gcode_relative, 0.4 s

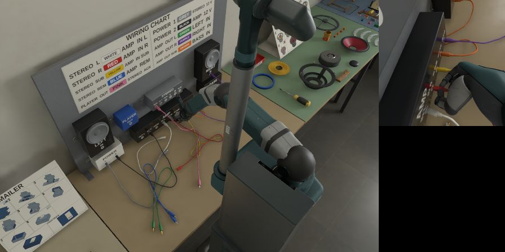R 141 697 45, -48 62 -62, 76 -6 -65, 1, tips 16 34 107, 19 55 110, 6 45 63. Base. Camera -557 -165 1326, 44 46 -77, 72 -69 0

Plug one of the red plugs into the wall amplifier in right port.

G91 G1 X0.5 Y3.0 Z4.0 A0.0 B0.0 C0.0 S0.0
M100 (base) 0.1 0.0 -0.1
